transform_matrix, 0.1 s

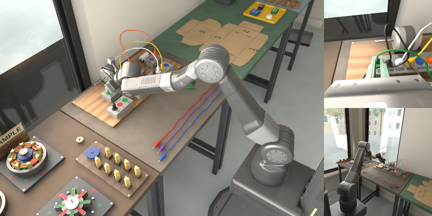R 814 145 906, 70 0 -71, 0 -100 0, 11. Base. Camera -49 845 1839, 44 -55 -71, -80 -60 -3
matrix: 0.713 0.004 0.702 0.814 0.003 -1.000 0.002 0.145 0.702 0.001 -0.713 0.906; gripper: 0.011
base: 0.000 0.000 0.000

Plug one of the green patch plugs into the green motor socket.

matrix: 0.710 0.004 0.704 0.814 0.003 -1.000 0.002 0.144 0.704 0.001 -0.710 0.897; gripper: 0.000
